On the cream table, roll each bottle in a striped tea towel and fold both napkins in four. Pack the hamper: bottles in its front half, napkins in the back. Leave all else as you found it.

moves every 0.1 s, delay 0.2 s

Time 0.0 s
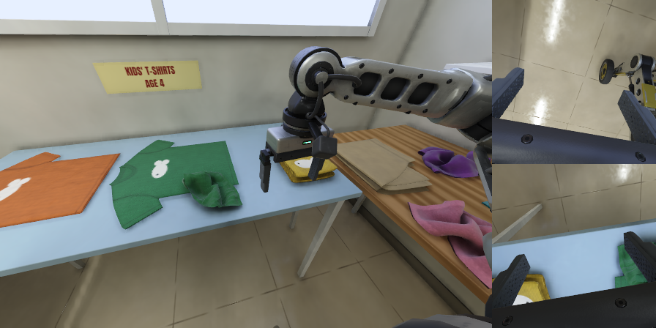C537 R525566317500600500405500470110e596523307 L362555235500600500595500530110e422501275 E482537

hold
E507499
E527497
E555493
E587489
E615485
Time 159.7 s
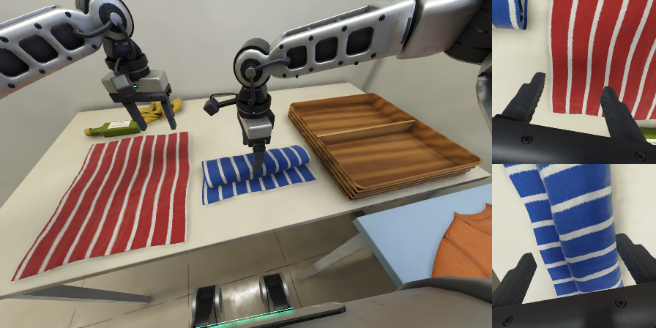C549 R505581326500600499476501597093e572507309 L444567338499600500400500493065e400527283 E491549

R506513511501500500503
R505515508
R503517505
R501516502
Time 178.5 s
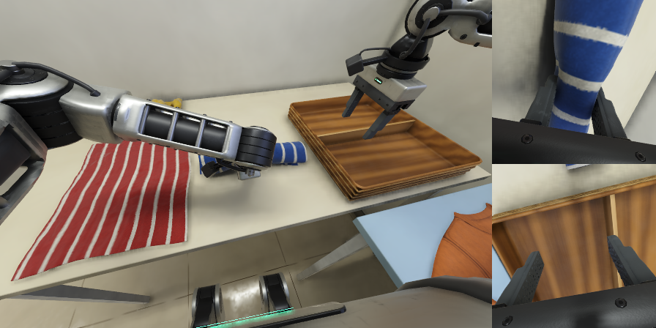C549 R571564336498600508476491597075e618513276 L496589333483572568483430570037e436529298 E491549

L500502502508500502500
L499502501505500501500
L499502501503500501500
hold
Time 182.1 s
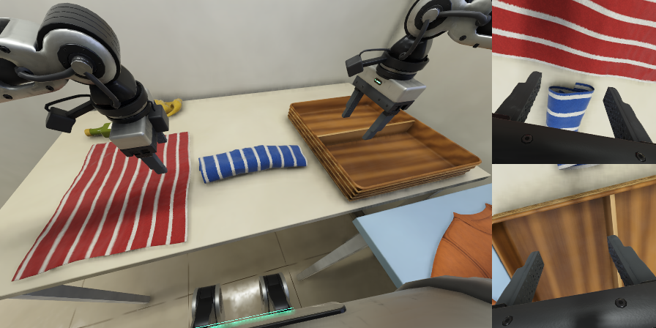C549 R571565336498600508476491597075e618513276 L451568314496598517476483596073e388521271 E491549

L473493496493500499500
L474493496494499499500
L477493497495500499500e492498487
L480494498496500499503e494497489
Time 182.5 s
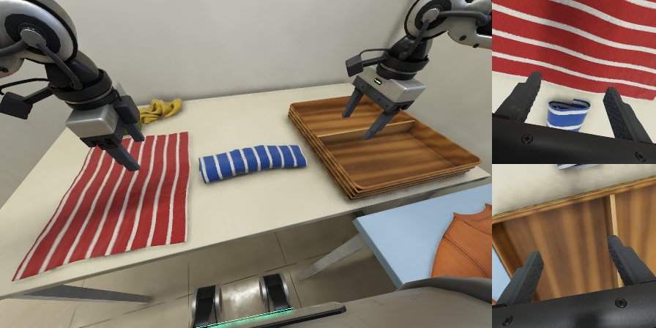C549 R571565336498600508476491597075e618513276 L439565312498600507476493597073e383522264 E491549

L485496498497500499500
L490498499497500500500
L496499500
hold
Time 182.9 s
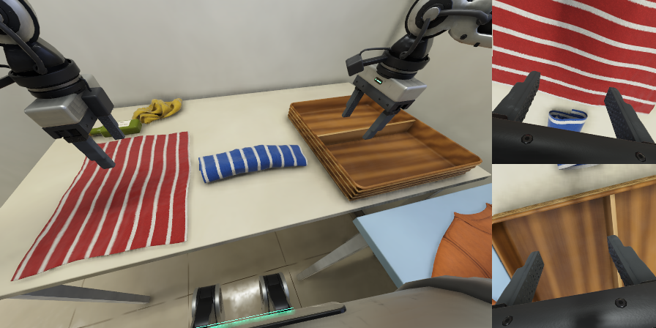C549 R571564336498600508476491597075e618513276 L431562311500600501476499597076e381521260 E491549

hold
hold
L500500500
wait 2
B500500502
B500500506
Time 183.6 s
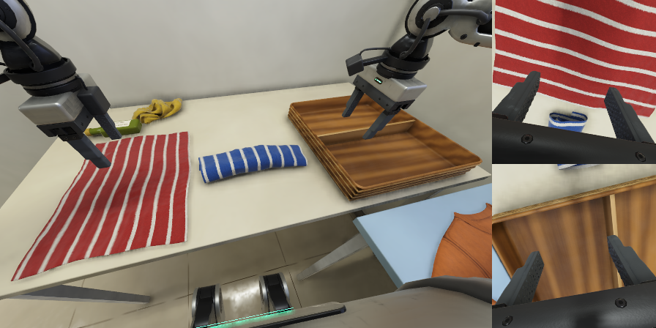C549 R571564336498600508476491597075e618513276 L430562311499600500476500597076e381521261 E491549

B500500513
B500500520
R499500500 L499500500 B500500527
B500500533
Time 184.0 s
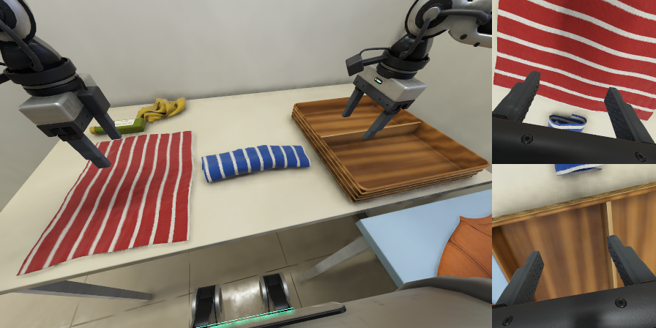C549 R571564336498600508476491597075e618513276 L430562311499600500476500597076e381521260 E491549

L499500499 B500500539
B500500545
B500500551
R499500501 B500500557
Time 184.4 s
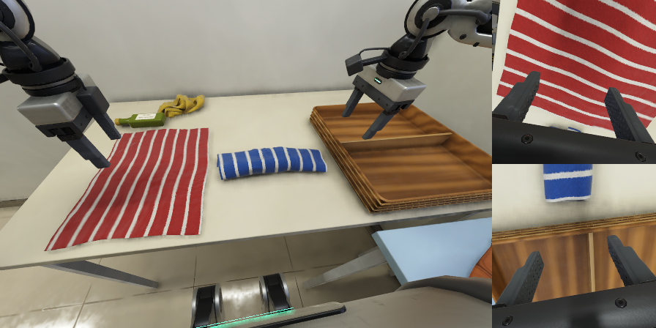C549 R570564336498600508476491597075e618513276 L430562311499600500476500597076e381521260 E491549

B500500562
B500500566
B500500569
L500500500500499500500 B500500573
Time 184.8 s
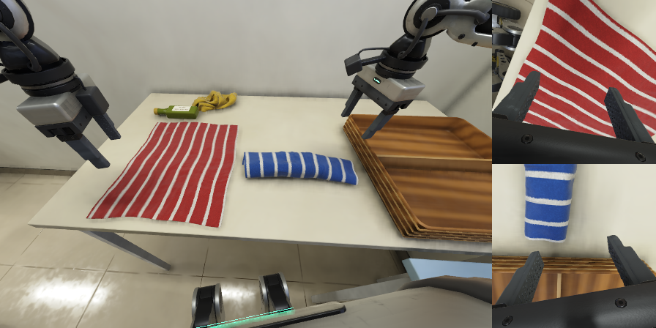C549 R570564336498600508476492597075e618513277 L430562311499600500476500597076e381521260 E491549

B500500576
B500500579
B500500580
B500500582
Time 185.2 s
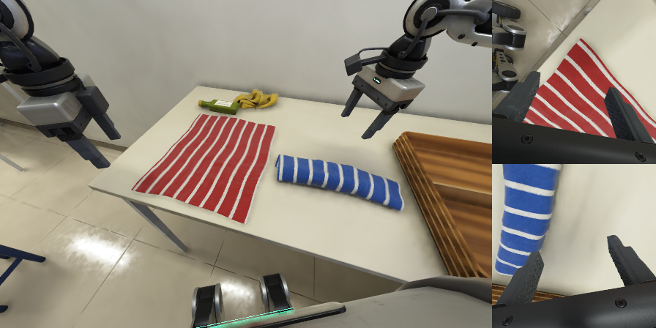C549 R570564336498600508476492597075e618513277 L430562311500600500475500597076e381521260 E491549

B500500583
L499500499 B500500583
B500500582
L500500500 B500500581
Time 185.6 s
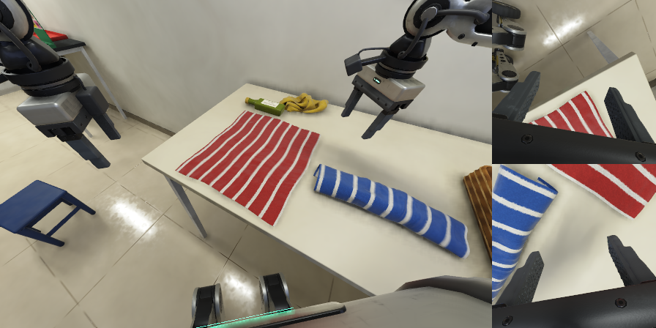C549 R570564336498600508476492597075e618513277 L430562311500600500475500597076e381521260 E491549

B500500580
B500500578
B500500575
B500500572
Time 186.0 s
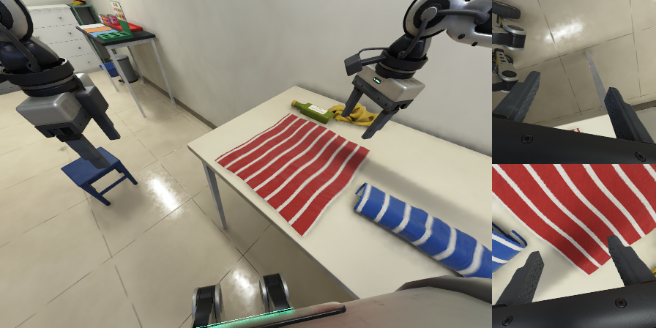C549 R570564336498600508476492597075e618513277 L430562311500600500475500597076e381521260 E491549

B500500568
B500500564
B500500560
B500500555
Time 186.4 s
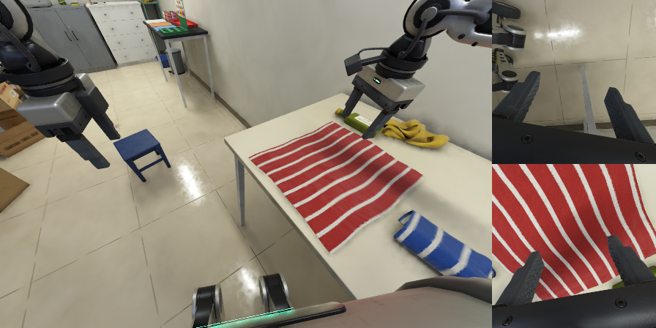C549 R570564336498600508476492597075e618513277 L430562311500600500475500597076e381521260 E491549

B500500549
L501500500 B500500543
R501500499 B500500537
B500500531
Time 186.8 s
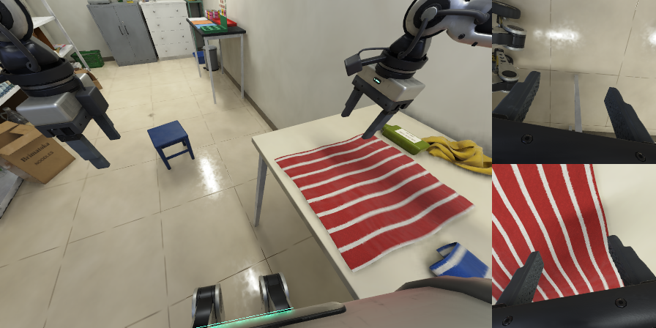C549 R570564336498600508476492597075e618513277 L430562311500600500475500597076e381521260 E491549

B500500524
L500500501 B500500518
R501500500 L501500501500501500500 B500500511
B501500504
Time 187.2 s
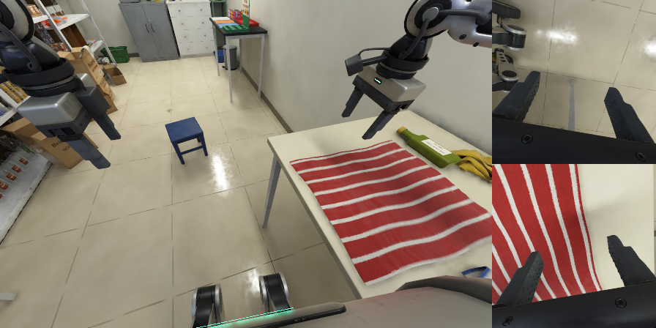C549 R570564336498600508476491597075e618513276 L430562311500600500475500597076e381521260 E491549

B509500500
B523500499
B538500500
B549500500
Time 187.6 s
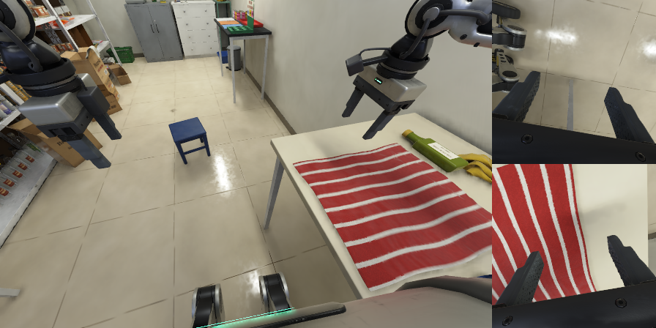C549 R571564336498600509476491597075e618513277 L430562311500600501476499597076e381521261 E491549

B553500500
B551500499
B542500499
B528500500
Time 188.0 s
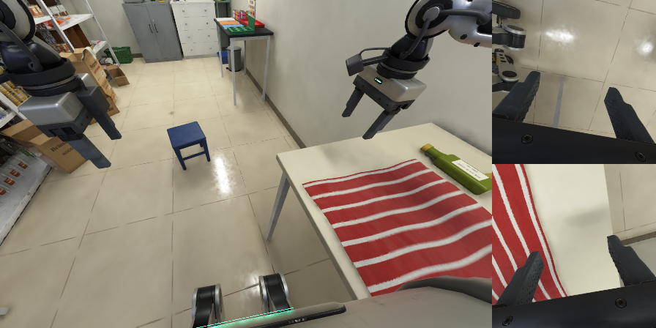C549 R571564336498600508476491597075e618513276 L430562311500600500476500597076e381521260 E491549

B512500500
B501500497
B498500492
B500500486
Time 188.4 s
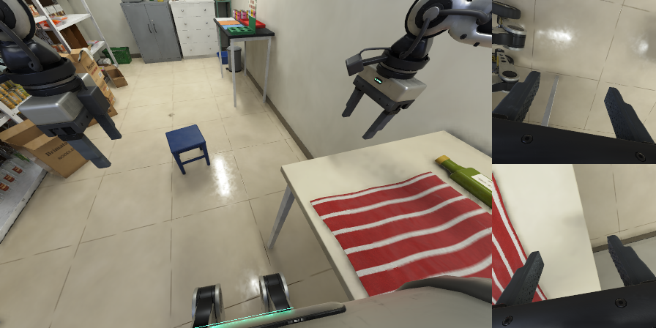C549 R571564336498600508476492597075e618513276 L430562311500600500476500597076e381521260 E491549

B502500479
L500500501 B503500473
R501500499 B503500467
B504500462
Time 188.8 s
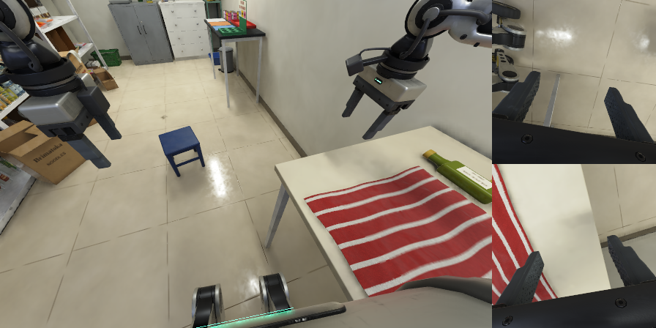C549 R571564336498600508476491597075e618513276 L430562311500600500476500597076e381521260 E491549

L501500500 B505500456
B505500451
B505500446
B505499442
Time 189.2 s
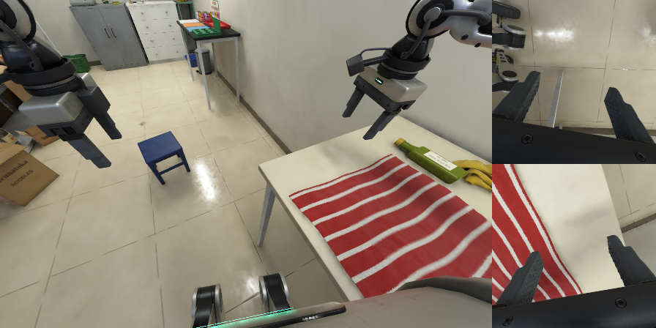C549 R571564336498600508476491597075e618513276 L430562311500600500476500597076e381521261 E491549

R501500500 B505499437
B506500433
B506500429
L500500501 B506500426
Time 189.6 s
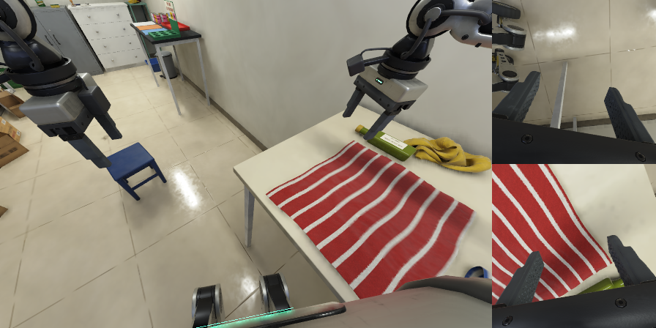C549 R571564336498600508476491597075e618513276 L430562312500600500476500597076e381521261 E491549

B507499424
B507499422
R500500500 B507499420
B507500418
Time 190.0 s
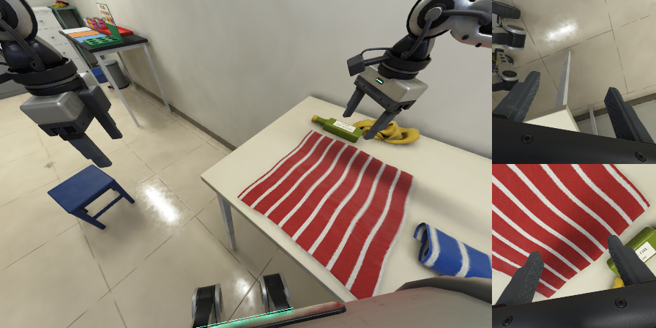C549 R571564336498600508476491597075e618513276 L430562312500600500476500597076e381521261 E491549

B507500417
B507500416
B508499416
B508499417
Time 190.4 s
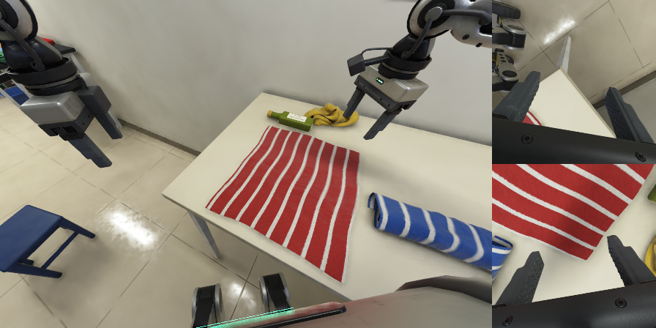C549 R571564336498600508476491597075e618513276 L430562312500600500476500597076e381521261 E491549

B507499418
B507500419
B507500421
B507500424
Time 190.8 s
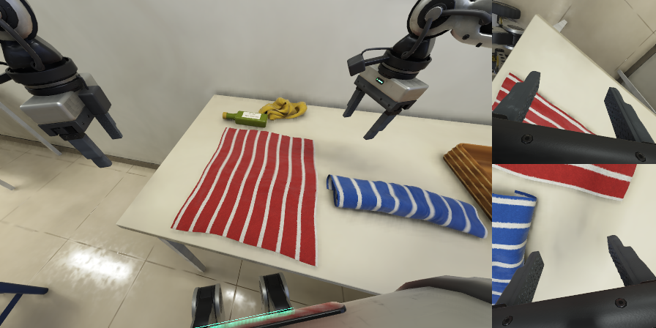C549 R571564336498600508476491597075e618513276 L430562312500600500476500597076e381521261 E491549

B506499427
B506499429
B506500433
B506500437
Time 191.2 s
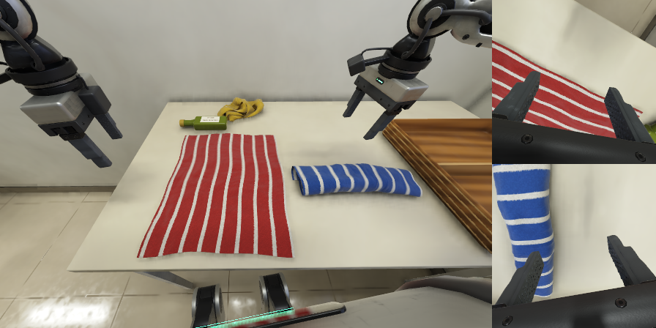C549 R571564336498600508476491597075e618513276 L430562312500600500476500597076e381521261 E491549

R499500500 B505500441
B505500445
L500500499 B504500451
B504499456
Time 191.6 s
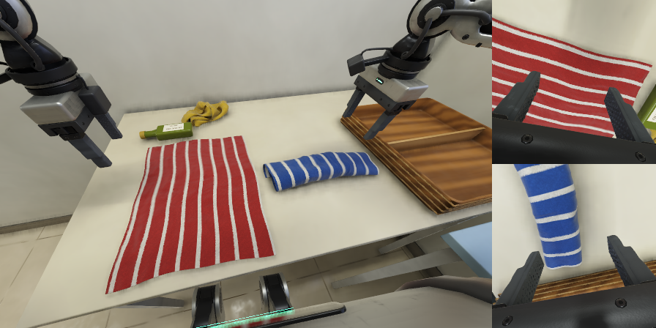C549 R571564336498600508476491597075e618513276 L430562312499600500476500597076e381521261 E491549

B503499461
B503500467
R499500500 L499500500 B503500473
B502500479
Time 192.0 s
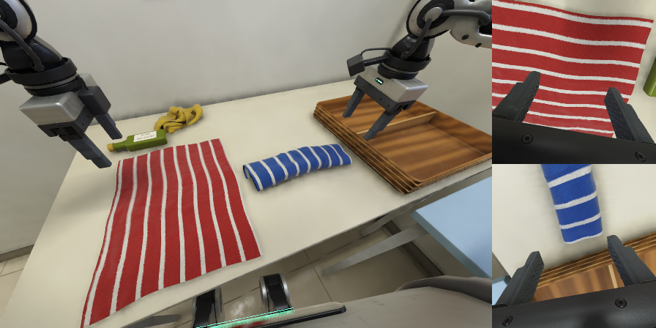C549 R571564336498600508476491597075e618513276 L430562312499600500476500597076e381521261 E491549

B501500485
R499500500 L499500499 B500500492
R499499501 L499500499
hold
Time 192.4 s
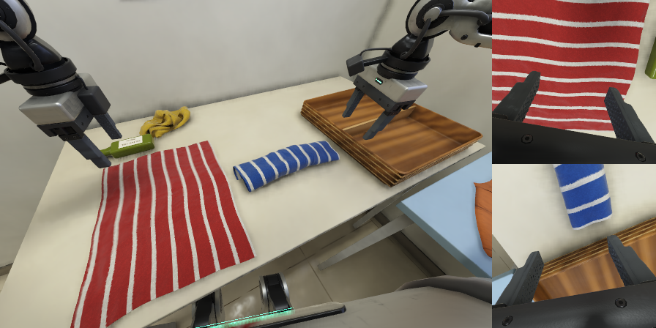C549 R571564336498600508476491597075e618513276 L430562311499600500476500597076e381521260 E491549

R500500500
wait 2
E504500
E524498
E554494
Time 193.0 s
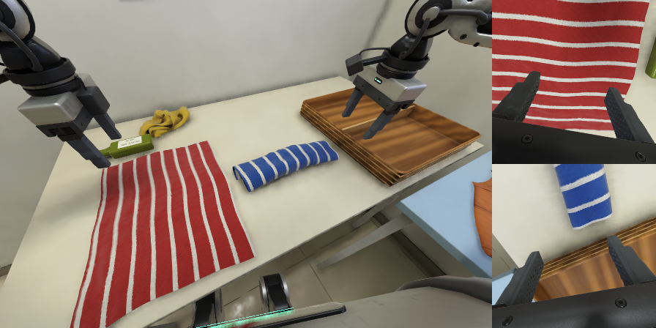C549 R571564336498600508477491597075e618513276 L430562312500600500476500597076e381521261 E492549

E580491
E589490
E576492
E547495
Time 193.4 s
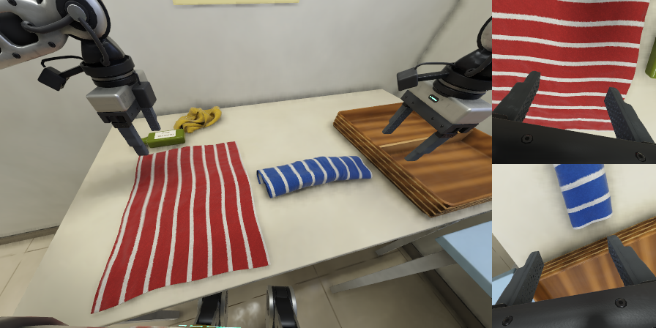C547 R598565312500600509504491600075e626514241 L456562328500600500504500600076e395521292 E508547

hold
hold
hold
hold
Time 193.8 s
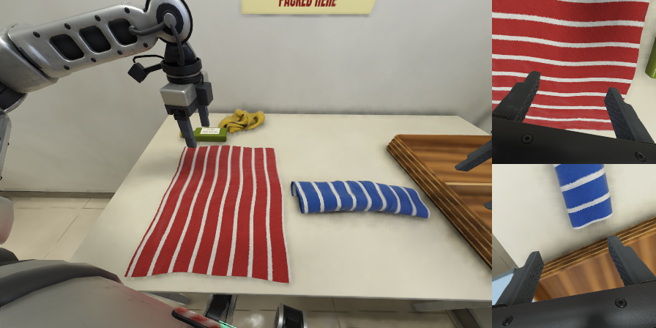C546 R610565295502600508520491598075e627514220 L472563333500600500520500598076e406522309 E517546

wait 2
Re499503501 L499502505
L498505510500499500500
L497508517501498500500
L497511523501497500500
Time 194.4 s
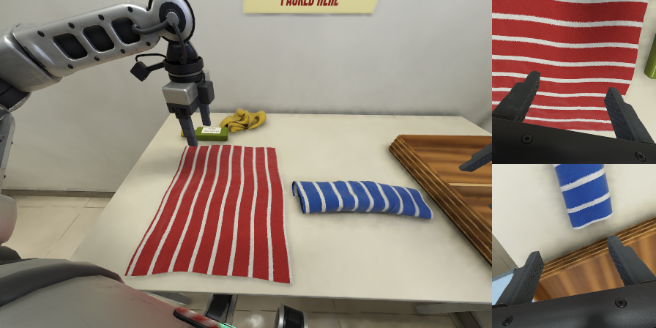C546 R610564295502600508521491597075e626513220 L472562336500600500520500598076e407522309 E517546

L496514530501497500500
L495516535501496500500
L494517536501496500500
R500500500 L495517536501496499500
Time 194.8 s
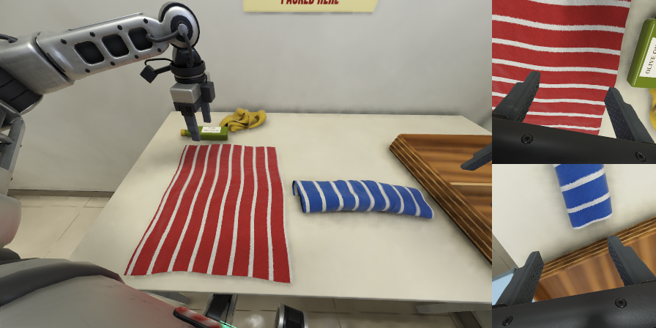C546 R610564295502600508521491597075e626513220 L470568348500600501515499599076e409524311 E517546

L495517537502496499500
L495517537502496500500
L494517536502496500500
L495517535502496500500
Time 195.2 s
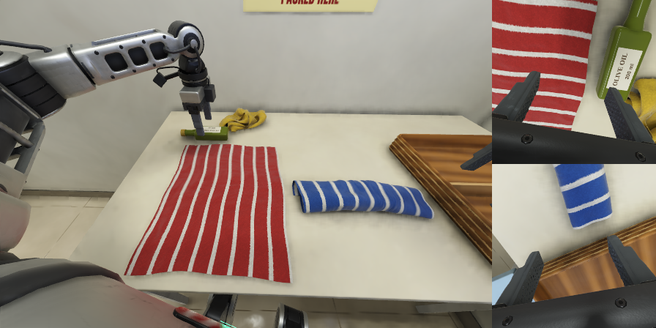C546 R610564295502600508521491597075e626513220 L468576364500600503509497600076e415527314 E517546

L495515532502497500500
L496512526501497500500
L498508519
L499506513501499500500
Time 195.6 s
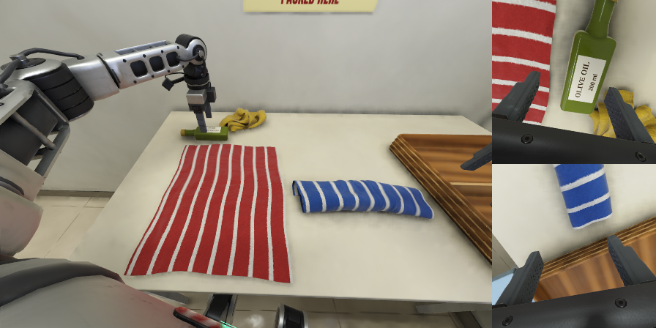C546 R610564295502600508521491597075e626513220 L466582378500600504504496600076e423530318 E517546

L499503507
hold
hold
L500502500
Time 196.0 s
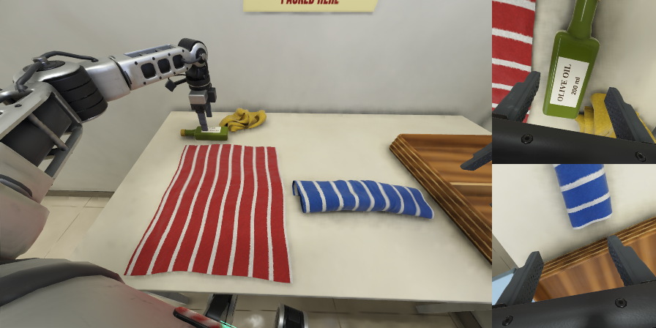C546 R610564295502600508521491597075e626513220 L465584382500600505503495600076e425531319 E517546

L500504500
L500508499499500500500
L500511498
L500515498499500500500
L500516498498500500500
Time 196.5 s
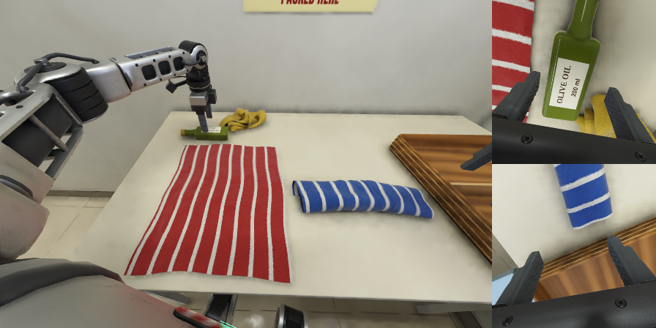C546 R610564295502600508521491597075e626513220 L465586381500600504503496600076e425532319 E517546

L500515499
L500513499499500500500
L500509499
L500506499
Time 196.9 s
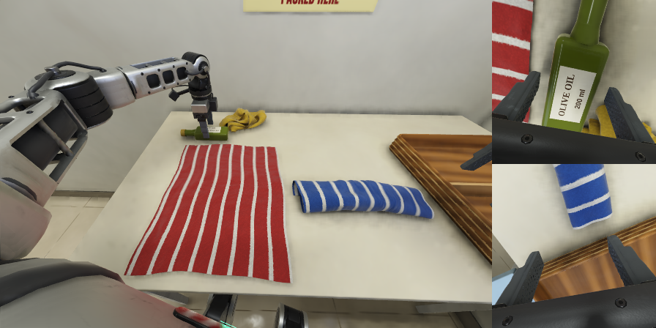C546 R610564295502600508521491597075e626513220 L465593381500600502503498600076e426535319 E517546

hold
L500501500
hold
hold
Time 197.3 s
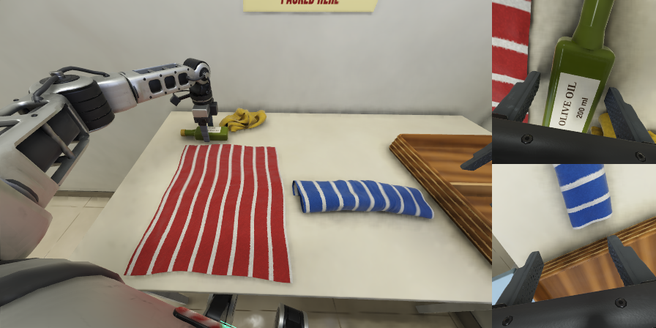C546 R610564295502600508521491597075e626513220 L465595380500600502503498600076e426536319 E517546

L500500500500500500484
hold
hold
hold
L500500500500500500460
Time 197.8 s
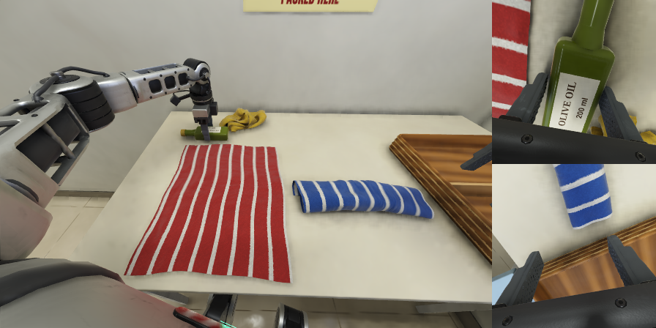C546 R610564295502600508521491597075e626513220 L465595380500600502503498600060e426536319 E517546

L500500500500500500460
L500500500500500500490
L500500500500500500490
L500500500500500500490
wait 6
L501496499
L501490498
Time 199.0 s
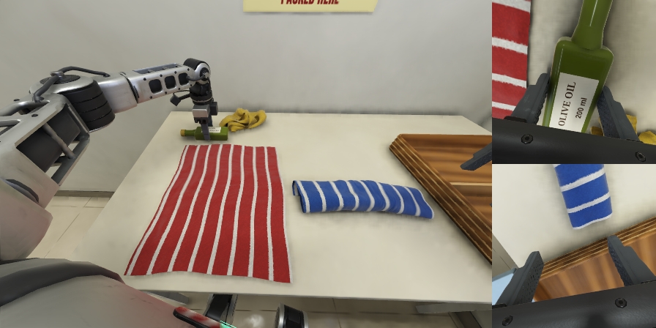C546 R610564295502600508521491597075e626513220 L465595380500600502503498600055e426536319 E517546

L501483497
L502478495
L505475489
Re500500501 L507477482e490487496
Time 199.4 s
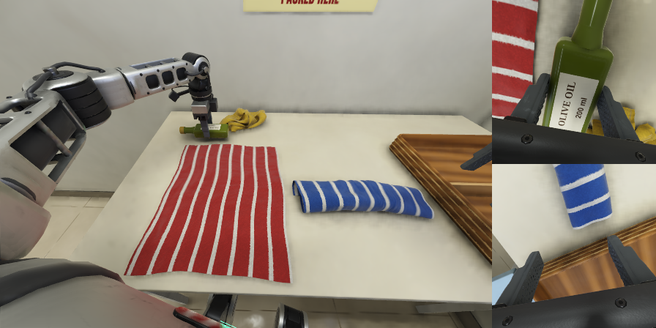C546 R610564295502600508521491597075e626513220 L466589379500600502503498600055e425533319 E517546

L510485476499500500500
L512494471
L514498469
L514499469
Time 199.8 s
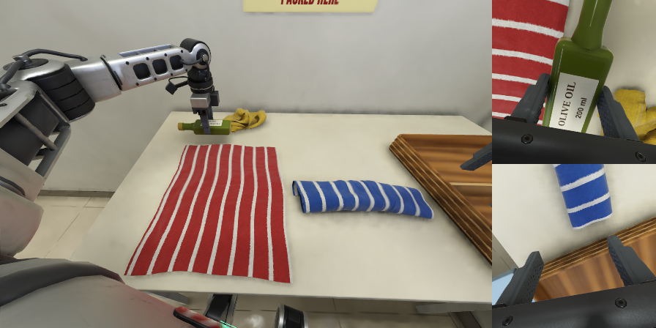C546 R610564295502600508521491597075e626513220 L470583369500600501503499600055e420530317 E517546

L514499470
L514500470
L513500469
L513499469
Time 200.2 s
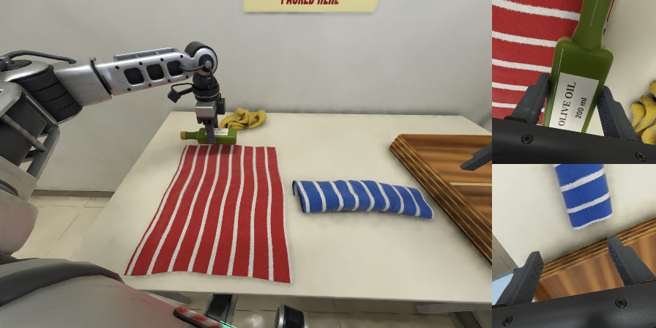C546 R610564295502600508521491597075e626513220 L476583355500600502503498600055e416530315 E517546

L513499469499500500500
L514500470
L514500470
L514499469
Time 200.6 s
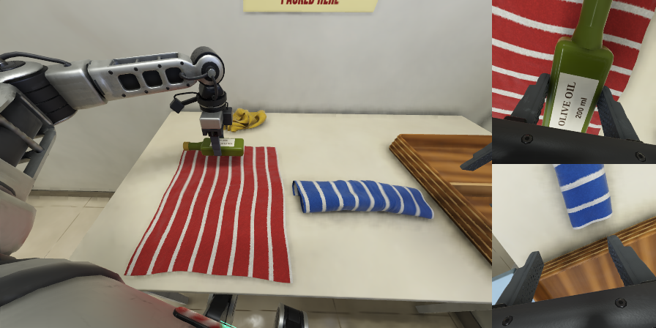C546 R610564295502600508521491597075e626513220 L482583342500600501503499600055e415530315 E517546

L513499469499500500500e505495502
L513502470
L511510474
L509518479
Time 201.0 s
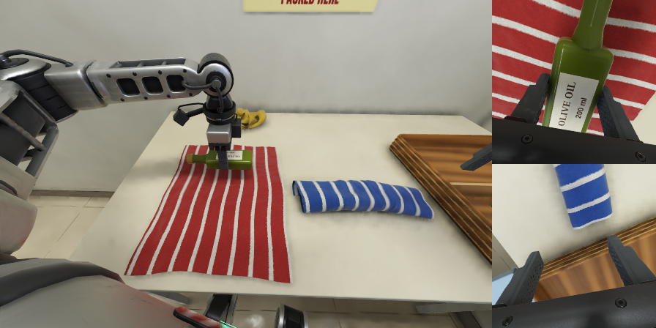C546 R610564295502600508521491597075e626513220 L488583328500600500503500600055e417529316 E517546

L505521488
L501521495
L500517498
L500511499
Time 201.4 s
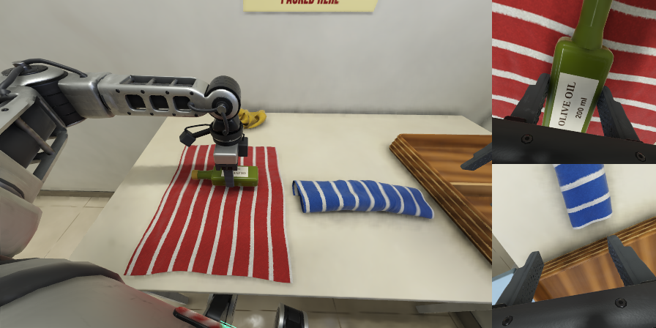C546 R610564295502600508521491597075e626513220 L491592322500600500503500600055e419533316 E517546

L500505500
hold
hold
hold
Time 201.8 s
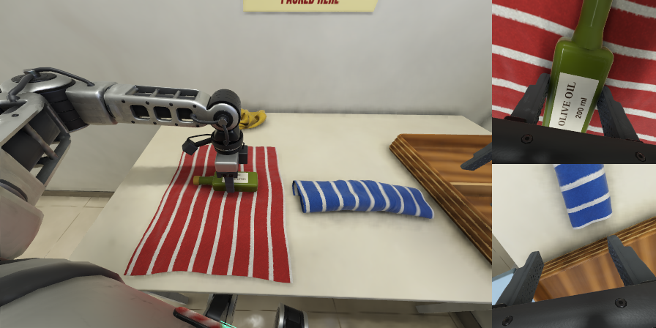C546 R610564295502600508521491597075e626513220 L491595322500600500503500600055e419534316 E517546

L500500500500500500521
hold
hold
hold
L500497500
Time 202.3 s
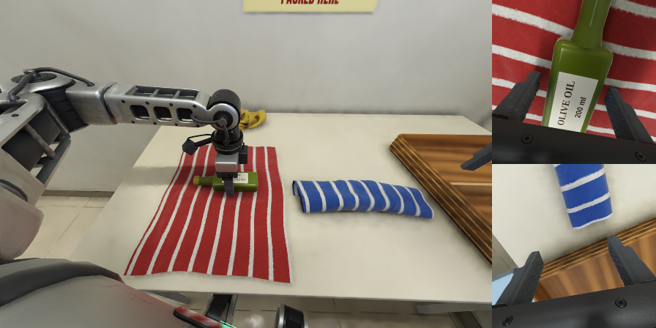C546 R610564295502600508521491597075e626513220 L491595322500600500503500600076e419534316 E517546

L500492500
L500485500
L499478500
L500474500
